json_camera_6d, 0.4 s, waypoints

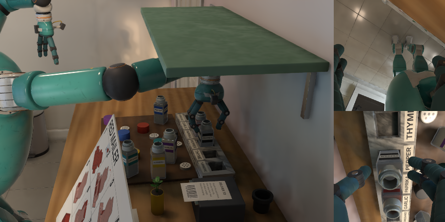R 128 47 1172, -1 92 40, -99 5 -14, 55, tips 0 -36 145, 12 35 147, -12 36 147. L -480 -221 1516, 0 92 40, 60 32 -73, 126, tips 0 75 145, 12 -74 147, -12 -74 147. Base. Camera 617, 0 -92 -40
{"right": {"position": [0.128, 0.047, 1.172], "rotation": [0.148, 0.397, -0.906, -0.989, 0.051, -0.139], "gripper": 0.055, "thumb": [0.000, -0.036, 0.145], "index": [0.012, 0.035, 0.147], "middle": [-0.012, 0.036, 0.147]}, "left": {"position": [-0.480, -0.221, 1.516], "rotation": [0.798, -0.238, 0.554, 0.603, 0.316, -0.732], "gripper": 0.126, "thumb": [0.000, 0.075, 0.145], "index": [0.012, -0.074, 0.147], "middle": [-0.012, -0.074, 0.147]}, "base": [0.000, 0.000, 0.000]}

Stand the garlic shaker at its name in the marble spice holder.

{"right": {"position": [0.116, 0.064, 1.129], "rotation": [0.234, 0.394, -0.889, -0.971, 0.042, -0.237], "gripper": 0.055, "thumb": [0.000, -0.037, 0.145], "index": [0.012, 0.036, 0.147], "middle": [-0.012, 0.036, 0.147]}, "left": {"position": [-0.479, -0.220, 1.515], "rotation": [0.798, -0.238, 0.554, 0.603, 0.316, -0.732], "gripper": 0.126, "thumb": [0.000, 0.075, 0.145], "index": [0.012, -0.074, 0.147], "middle": [-0.012, -0.074, 0.147]}, "base": [0.000, 0.000, 0.000]}
